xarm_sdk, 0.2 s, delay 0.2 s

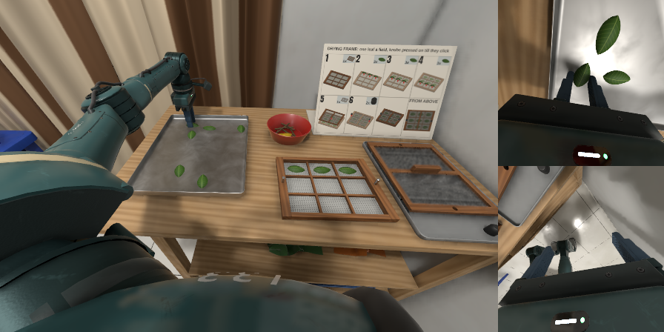R 418 -360 129, 0 0 -100, 0 -100 0, 110. L 531 580 20, 0 0 -100, -85 -52 0, 28. Base. Head 32 44. Camera 99 43 407, 61 38 -70, 53 -85 0
right.set_servo_cartesian([418.3, -359.7, 129.3, 180.0, 0.0, -0.1])
right.set_gripper_position(850)
left.set_servo_cartesian([530.6, 579.9, 20.3, -179.8, 0.0, -58.4])
left.set_gripper_position(215)
base.move(0.0, 0.0, 0.0)
head.move(31.9, 44.0)

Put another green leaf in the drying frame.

left.set_servo_cartesian([530.7, 578.7, 18.3, -179.8, 0.0, -51.8])
left.set_gripper_position(294)
base.move(0.0, -0.1, 0.0)
head.move(31.8, 44.0)
